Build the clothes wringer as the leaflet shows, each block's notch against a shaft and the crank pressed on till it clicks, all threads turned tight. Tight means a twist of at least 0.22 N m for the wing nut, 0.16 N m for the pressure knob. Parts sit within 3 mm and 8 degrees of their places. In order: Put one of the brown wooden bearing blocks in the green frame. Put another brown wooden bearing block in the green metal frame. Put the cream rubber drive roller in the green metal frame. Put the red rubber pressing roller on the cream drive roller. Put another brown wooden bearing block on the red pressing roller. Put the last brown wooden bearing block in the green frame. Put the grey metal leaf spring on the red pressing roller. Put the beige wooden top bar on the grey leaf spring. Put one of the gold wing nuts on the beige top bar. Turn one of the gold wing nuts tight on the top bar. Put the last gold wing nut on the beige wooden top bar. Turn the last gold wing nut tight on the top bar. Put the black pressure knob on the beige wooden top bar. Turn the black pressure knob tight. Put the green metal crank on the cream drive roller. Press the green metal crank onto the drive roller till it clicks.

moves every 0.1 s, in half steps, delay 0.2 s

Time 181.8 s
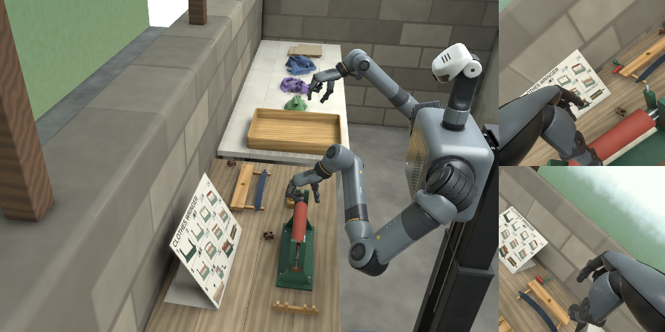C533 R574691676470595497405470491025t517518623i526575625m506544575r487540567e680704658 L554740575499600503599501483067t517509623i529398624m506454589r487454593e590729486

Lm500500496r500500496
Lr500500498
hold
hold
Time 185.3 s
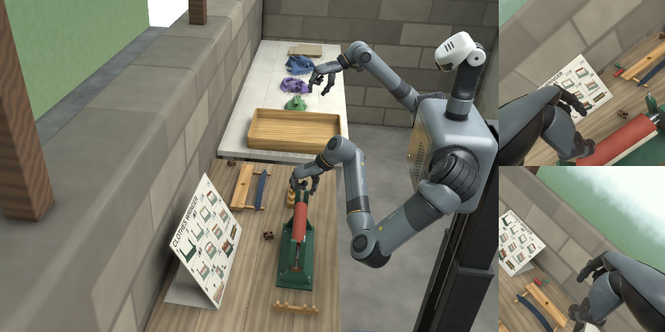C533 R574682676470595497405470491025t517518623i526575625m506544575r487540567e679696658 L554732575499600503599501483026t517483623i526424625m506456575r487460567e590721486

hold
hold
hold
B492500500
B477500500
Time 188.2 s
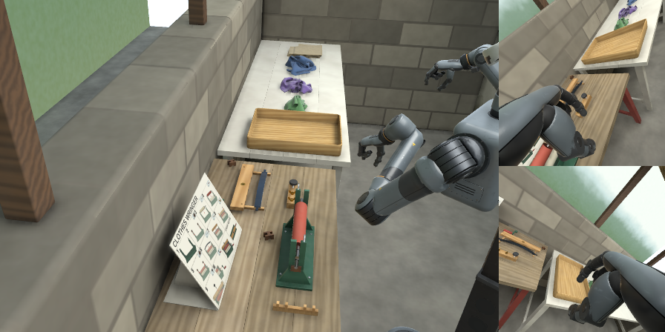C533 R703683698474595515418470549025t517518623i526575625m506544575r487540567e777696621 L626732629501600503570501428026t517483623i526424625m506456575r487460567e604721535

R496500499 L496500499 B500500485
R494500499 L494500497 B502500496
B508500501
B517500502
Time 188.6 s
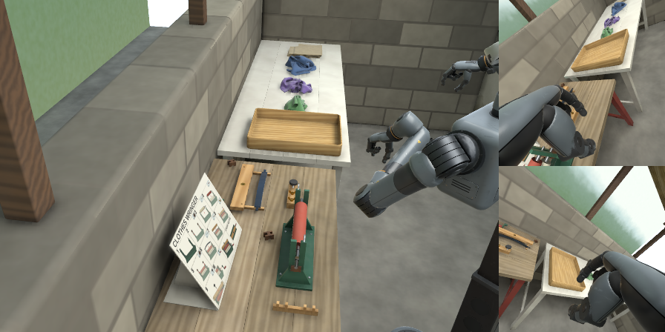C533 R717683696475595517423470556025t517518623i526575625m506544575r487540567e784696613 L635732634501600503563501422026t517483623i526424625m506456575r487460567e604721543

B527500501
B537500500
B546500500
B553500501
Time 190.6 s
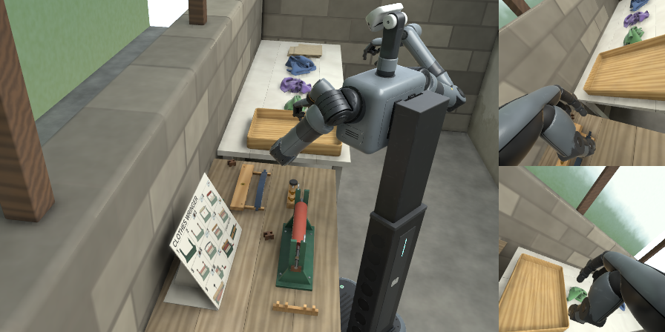C533 R650683775476596517422470556025t517518623i526575625m506544575r487540567e719696692 L569732712502600503564501423026t517483623i526424625m506456575r487460567e539721619

B499500521
R498498498 B499500537
R491500502 L494502501 B500500550
R489500502 B500500560
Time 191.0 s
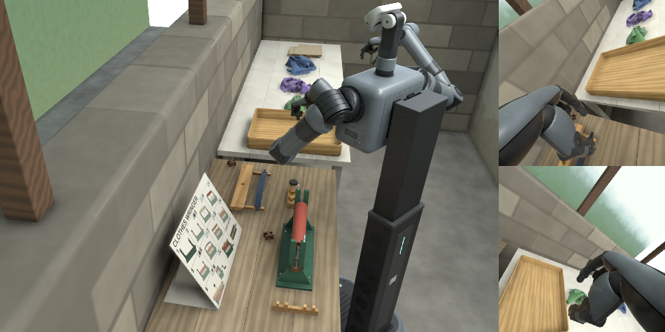C533 R647683776475595517421470554025t517518623i526575625m506544575r487540567e716696695 L567732710501600503565501424026t517483623i526424625m506456575r487460567e538721618

R492500500 B500500567
L498498498500498500500 B500500572
B500500575
B500500575
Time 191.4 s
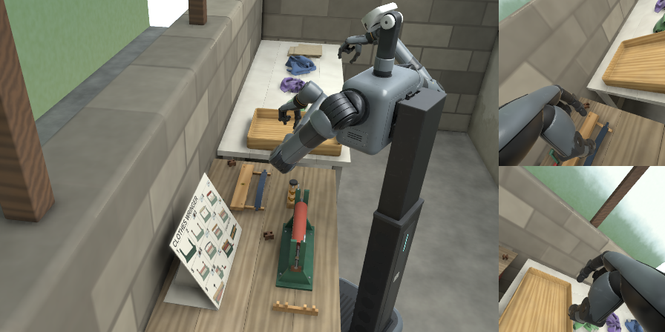C533 R617683777473595512413470539025t517518623i526575625m506544575r487540567e701696709 L550732699501600503577501437026t517483623i526424625m506456575r487460567e539721603

L500500498 B500500573
B500500567
B500500559
L502500500 B500500547
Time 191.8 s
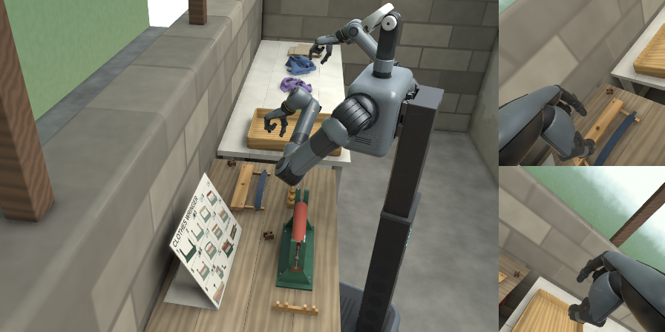C533 R582683770471595506407470519025t517518623i526575625m506544575r487540567e678696722 L533732679500600503590501456026t517483623i526424625m506456575r487460567e543721583

B500500535
R506500501 L504498503 B500500521
hold
R504500503 L501500504
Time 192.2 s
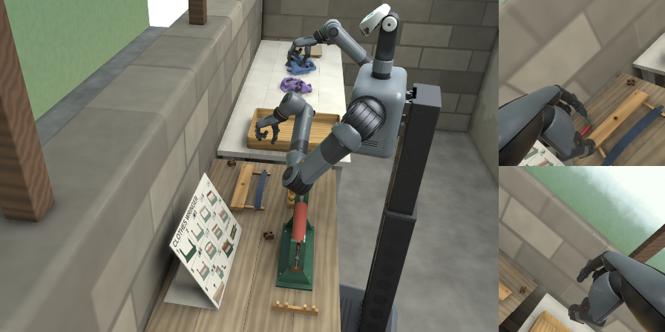C533 R558682761470595501405470505025t517518623i526575625m506544575r487540567e661696729 L524732664500600503595501470026t517483623i526424625m506456575r487460567e549721571

L502500502
L502500500500502500500
hold
hold
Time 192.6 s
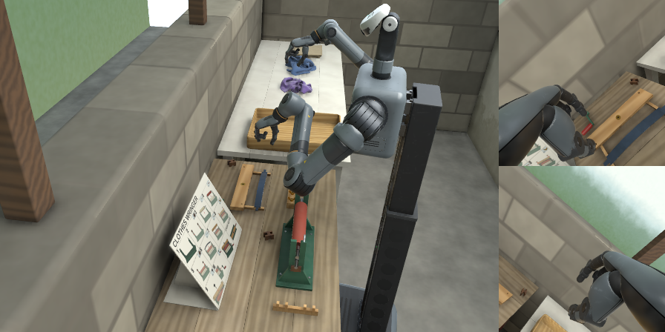C533 R557683760470595501405470504025t517518623i526575625m506544575r487540567e659696729 L524732663500600503596501471026t517483623i526424625m506456575r487460567e549721570

hold
hold
L499522485502506498500
L494548470507512497500
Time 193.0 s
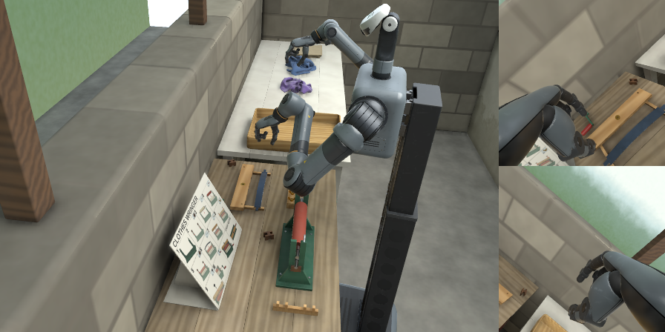C533 R557682760470595501405470504025t517518623i526575625m506544575r487540567e660696729 L524732663500600503596501470026t517483623i526424625m506456575r487460567e549721570

L491570453509516496500
L489582443511520496500
L490586437511524494500
L490584435512524492500e531484392
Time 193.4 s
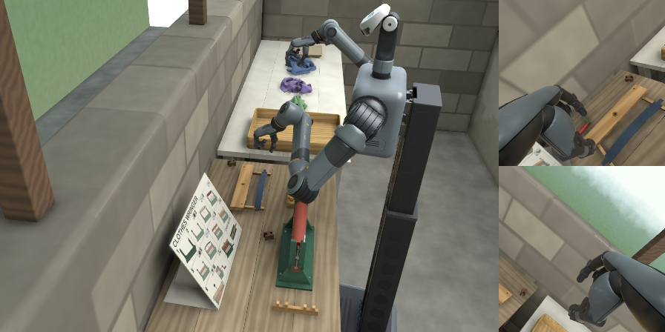C533 R557683761470595501405470504025t517518623i526575625m506544575r487540567e660696729 L523741658502600507593501463026t517483623i526424625m506456575r487460567e552723559

L489578431512526492500e527472395
L488572426512528490500e524462401
L489560420513528488500e518452410
L490550418513528488500e508440418
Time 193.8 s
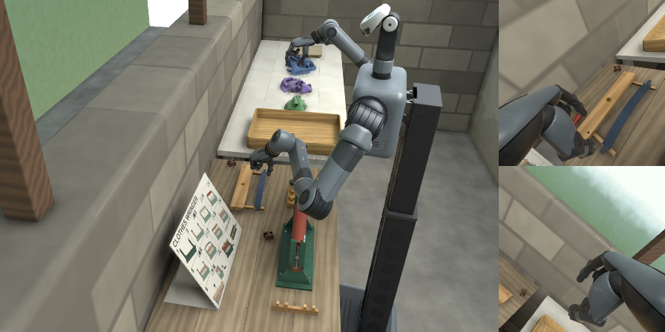C533 R557683760470595501405470504025t517518623i526575625m506544575r487540567e659696729 L521759644509599514585500447026t517483623i526424625m506456575r487460567e559720536

L496546418513528488500e497432430
L500548418511528488500e485428442
L504554419509528487500e474426458
L507560422509528487500
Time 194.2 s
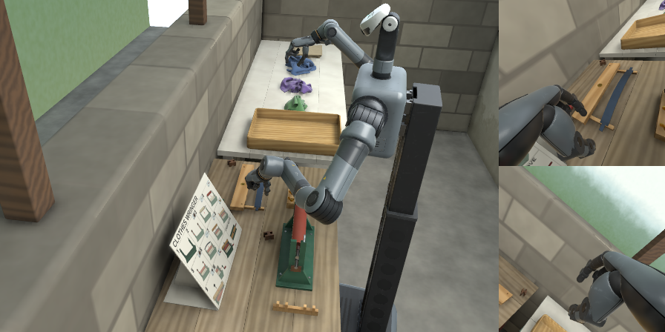C533 R557682760470595501405470504025t517518623i526575625m506544575r487540567e659696729 L520771627521596519571499430026t517483623i526424625m506456575r487460567e561708518

L510560429509526487500
L511558433506522489500
L511550443504518491500e478480506
L513540456502516490500e501510504
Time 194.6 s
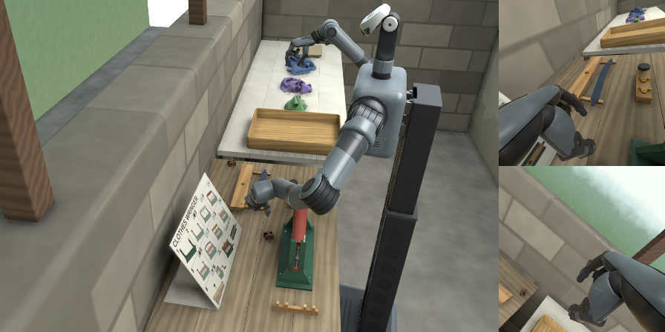C533 R557682760470595501405470504025t517518623i526575625m506544575r487540567e659696729 L522784610533592519555498417026t517483623i526424625m506456575r487460567e554693512

L514526472502512492500e506516503
L506510489e502508502
L500502498500502498500e500502502
hold
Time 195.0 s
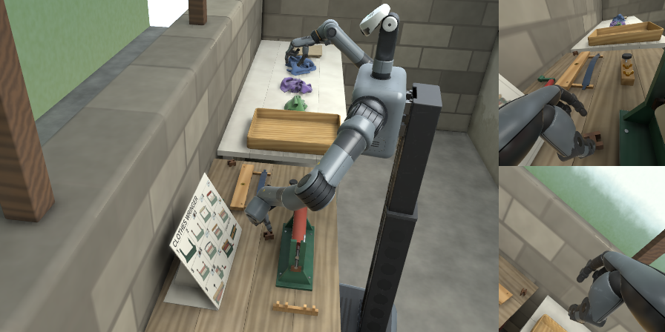C533 R557683760470595501405470504025t517518623i526575625m506544575r487540567e659696729 L524793600540590518546497411026t517483623i526424625m506456575r487460567e552692513

L500500500
hold
hold
L499510496498500500500
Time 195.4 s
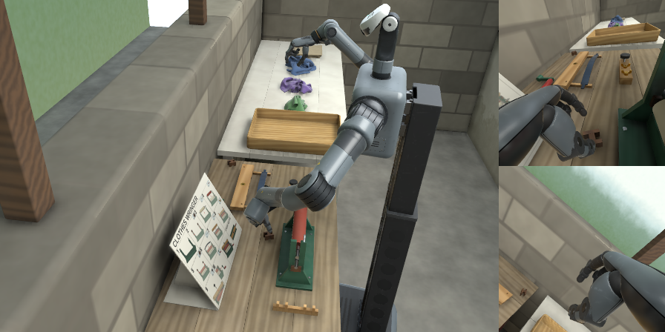C533 R557683760470595501405470504025t517518623i526575625m506544575r487540567e659696729 L524793600541590517545497411026t517483623i526424625m506456575r487460567e552692513

L497520493
L499528496498500498500
L499532496
L500530498498500500500
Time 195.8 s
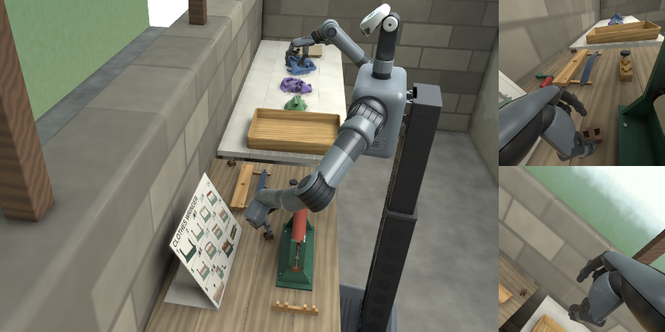C533 R557683760470595501405470504025t517518623i526575625m506544575r487540567e659696729 L524796599541590517545496411026t517483623i526424625m506456575r487460567e552693514

L500526498
L502520500
L500512498
hold
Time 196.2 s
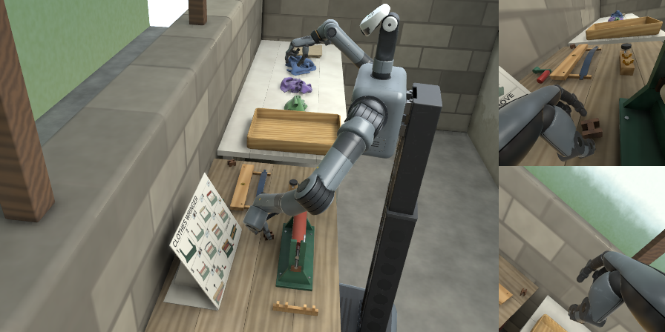C533 R557683760470595501405470504025t517518623i526575625m506544575r487540567e659696729 L524802599542590516545495411026t517483623i526424625m506456575r487460567e553698516

hold
L500500500
hold
Lt500498500i500502500
Lt500495500i500505500
L498502500
L498502500500498498500t500496500i500505500
Lt500497500i500505500
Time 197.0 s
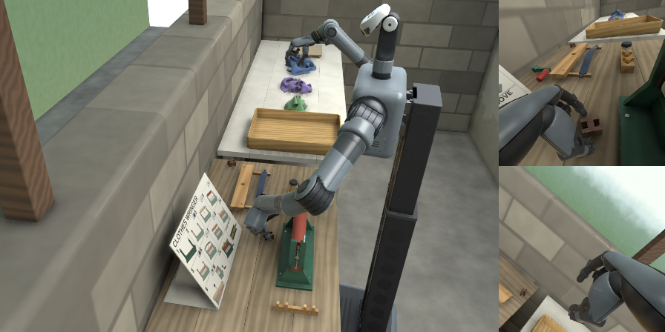C533 R557683760470595501405470504025t517518623i526575625m506544575r487540567e659696729 L524803598541590516545495411024t517481623i526426625m506456575r487460567e553699517

L500500500500500500500t500497500i500505500
Lt500497500i500505500
Lt500496500i500505500
Lt500496500i500505500
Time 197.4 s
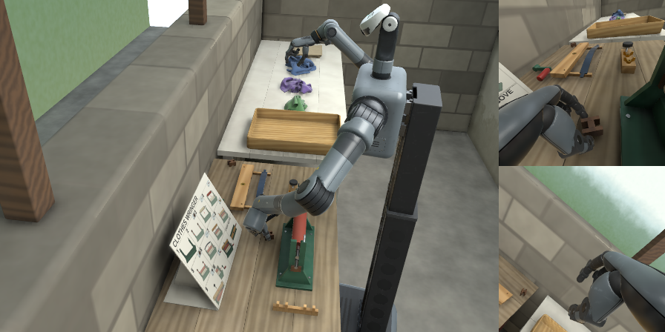C533 R557683760470595501405470504025t517518623i526575625m506544575r487540567e659696729 L523803598542589516545495411016t517477623i525433625m506456575r487460567e553699517

Lt500498499i500503499
L500498500t501491498i500509497m500500498r500500498
L500494500t502485496i499515494m500500497r500500497
L500490500t502482495i499516494m500500497
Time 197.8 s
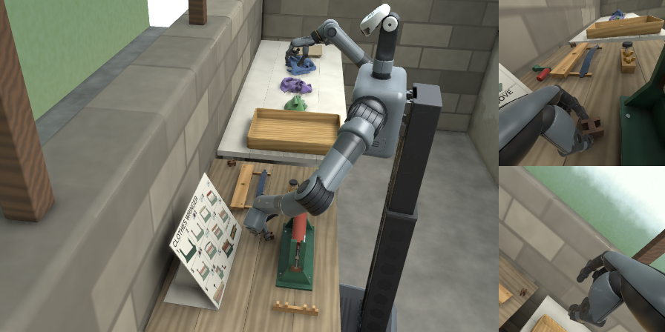C533 R557683760470595501405470504025t517518623i526575625m506544575r487540567e659696729 L523803598542589516545495411013t517475624i525436625m506456575r487460567e553699517

L500482500t503482495i499517494m500500497r500500497
L500472500m500500497r500500497
L500462500m500500497
L500458500m500500497r500500497
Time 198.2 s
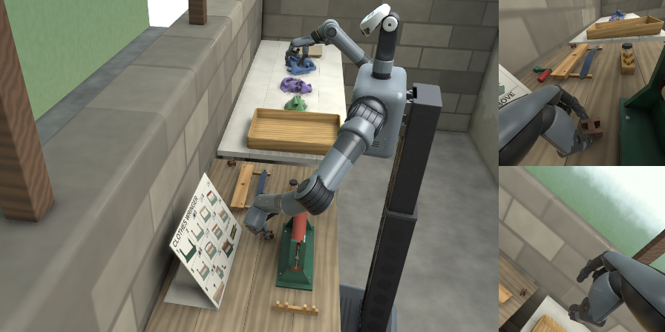C533 R557683760470595501405470504025t517518623i526575625m506544575r487540567e659696729 L523801598542589516545495411010t515474623i525437624m506456571r487460563e553698516

L498462500e494472489
L500470500m500500497r500500497e494474491
L500484500
hold
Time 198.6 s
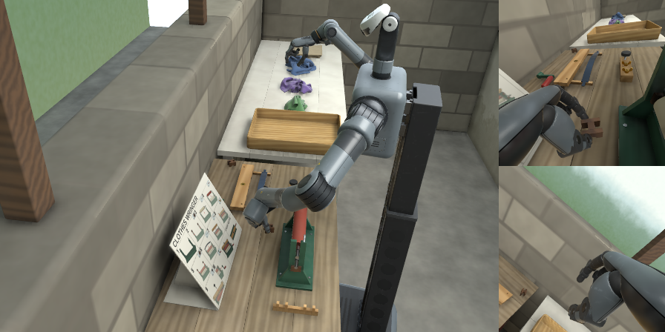C533 R557682760470595501405470504025t517518623i526575625m506544575r487540567e659696729 L523793598542590516545495411010t515473623i525437624m506456568r487460560e552692513

Lm500499498r500499499
hold
L502496498
L505478485500502500500t505483496r500499499
